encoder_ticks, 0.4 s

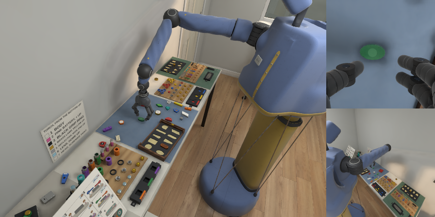R joints 95 29 -125 90 -57 4 6, 811 -194 884, 1 0 -100, -82 57 0, 53, tips 0 -39 176, 15 37 178, -15 37 178. Torso joints 843. Base. Camera 972 944 1901, -20 -75 -63, -98 20 7
3130,2373,624,3074,1398,2091,2120,53,0,-39,176,15,37,178,-15,37,178,843,0,0,2048

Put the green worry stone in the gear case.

3131,2382,607,3055,1413,2103,2078,53,0,-39,176,15,37,178,-15,37,178,846,0,0,2048
